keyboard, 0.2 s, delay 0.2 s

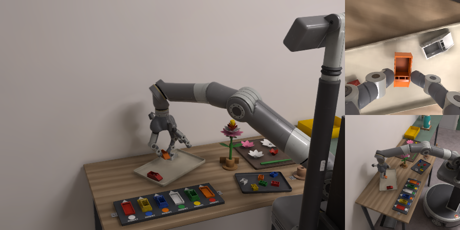R -37 769 1548, 4 100 3, 84 -5 54, 23, tips 0 -24 176, 30 112 166, 0 22 178, -30 112 166. Camera 845, 0 36 93, 100 0 0

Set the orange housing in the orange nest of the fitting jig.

> d17 s25 q17 j1 x15
